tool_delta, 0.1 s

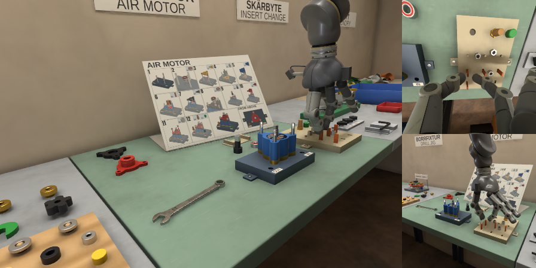R 322 185 648, 8 100 5, 79 -10 61, 14, tips 0 -19 176, 30 125 157, 0 17 178, -30 124 157. Base. Camera 250, -2 28 96, 100 7 0

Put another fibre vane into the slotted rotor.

R500500514500500500499t500500500i500500500m500499500r500500500 B500500500
